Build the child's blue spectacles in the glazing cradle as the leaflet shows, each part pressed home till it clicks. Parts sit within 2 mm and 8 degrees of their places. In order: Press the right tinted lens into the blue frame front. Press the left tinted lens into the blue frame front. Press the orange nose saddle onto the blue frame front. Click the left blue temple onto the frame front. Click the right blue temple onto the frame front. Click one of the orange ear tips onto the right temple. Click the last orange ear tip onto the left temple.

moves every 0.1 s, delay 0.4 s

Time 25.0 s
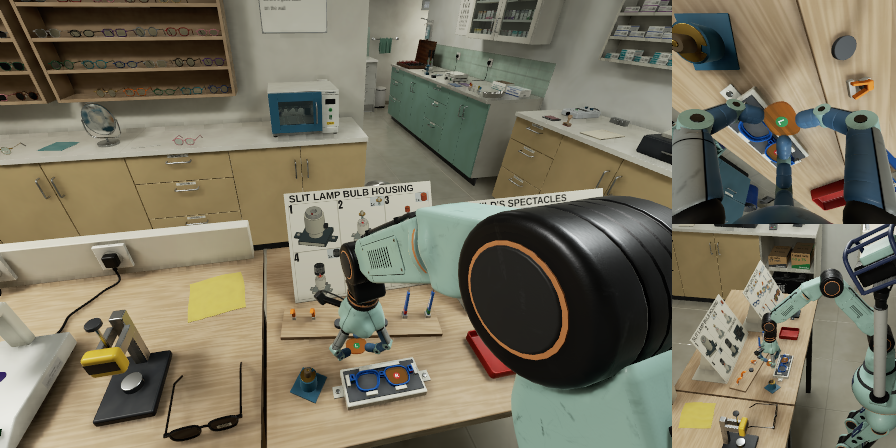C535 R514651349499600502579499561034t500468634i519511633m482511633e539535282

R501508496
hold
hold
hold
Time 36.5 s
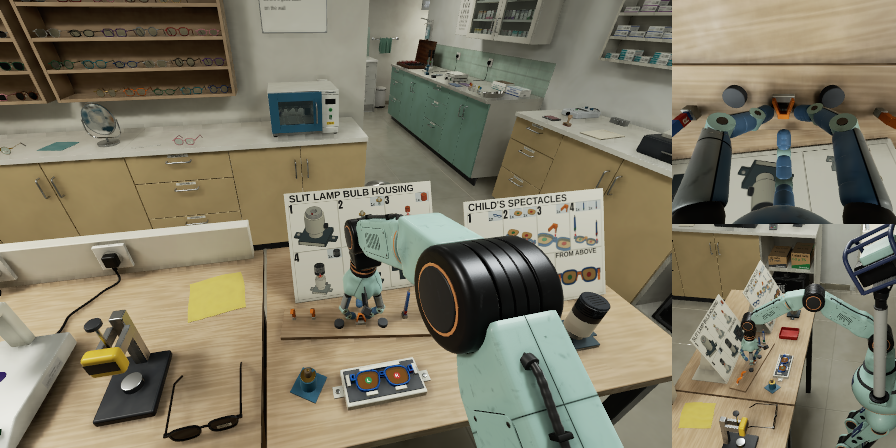C535 R517658380500600505412498547028t500478646i519511647m481511647e538557301

hold
Rt500504500i495497500m505497500
Rt500504501i495497500m505497500
Rt500504501i495497500m505497500
Rt500500499i499499500m505497500
Rt500499499m505497499
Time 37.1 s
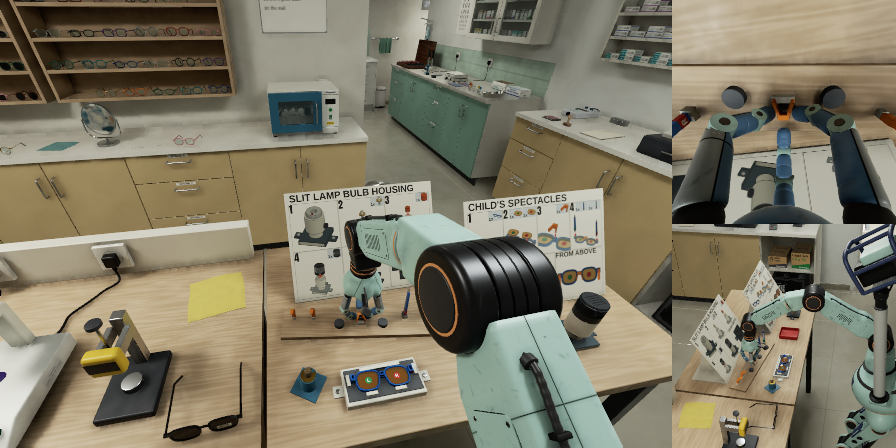C535 R517658380500600505412498547021t500481646i516509647m484509647e537557301

Rm505497499
Rm505497500
Ri498499499m502499500
Rt500504498i493496496m504498497
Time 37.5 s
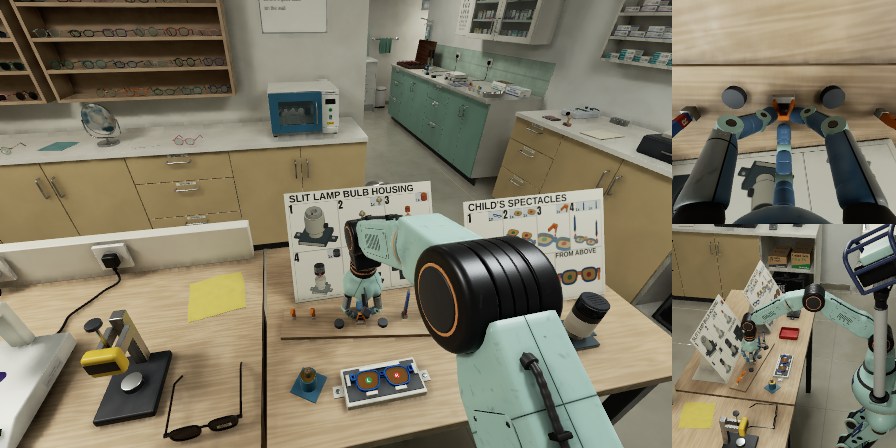C535 R517658380500600505412498547013t500483647i513508648m489506647e537557301

Rt500508497i489493494m507496494
Rt500510496i487492493m510495493
Ri489492494m508495494
Rt500509496
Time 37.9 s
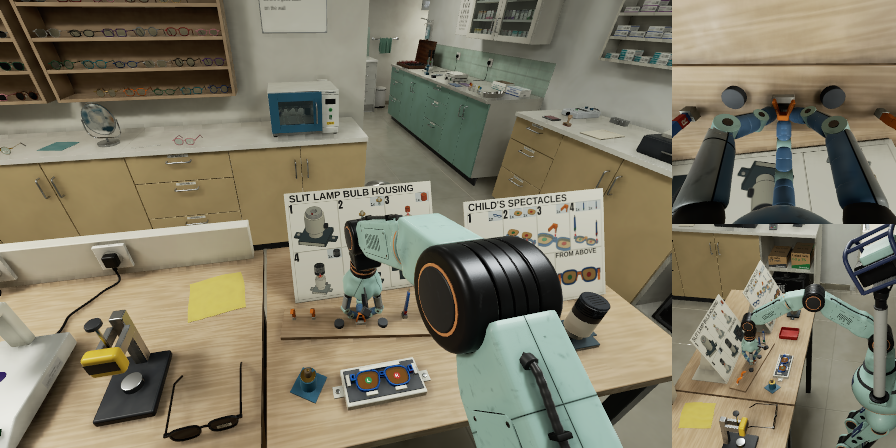C535 R517658380500600505412498547010t500482647i513508647m495503647e538557301

hold
hold
R500493500500499500500
R501486498
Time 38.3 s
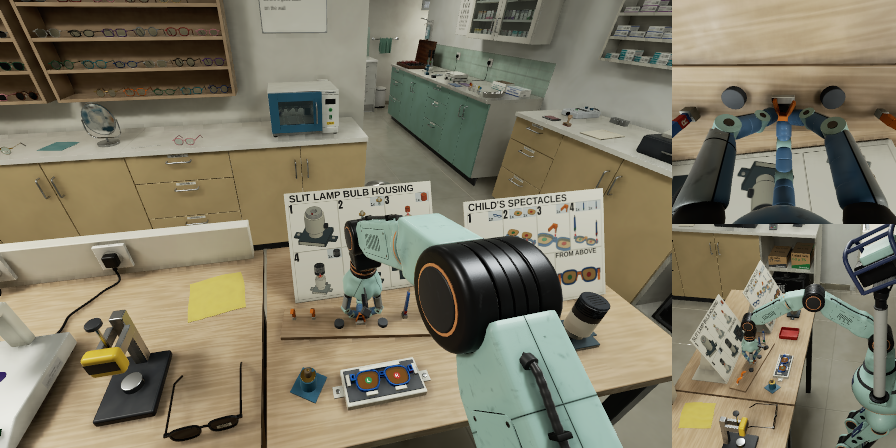C535 R517658380500600505412498547005t500484646i510507646m497502644e537557301

R502482491499498500500i490491494m507496496
R504482482498496500500
R506484472497494499500
R508486463496494499500
